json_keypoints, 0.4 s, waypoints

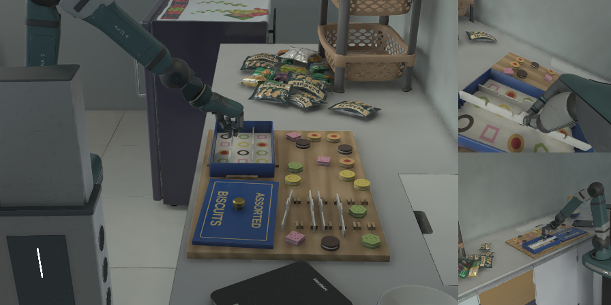R 168 -447 82, 30 -13 -94, -20 -98 6, 0, tips 16 40 125, 16 53 126, 6 45 65. Base. Camera -1381 -429 783, 90 0 -44, -1 -100 -1
{"arm": {"points": [131.3, -431.7, 195.8, 169.8, -437.0, 81.9, 165.8, -456.5, 83.1], "thumb": [15.5, 39.7, 124.7], "index": [16.3, 52.9, 125.9], "middle": [6.4, 44.8, 64.9]}, "base": [0.0, 0.0, 0.000]}

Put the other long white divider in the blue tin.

{"arm": {"points": [133.3, -431.1, 195.6, 169.5, -438.0, 81.0, 166.1, -457.6, 82.8], "thumb": [16.7, 47.3, 122.4], "index": [17.2, 44.5, 123.1], "middle": [6.4, 44.8, 64.8]}}
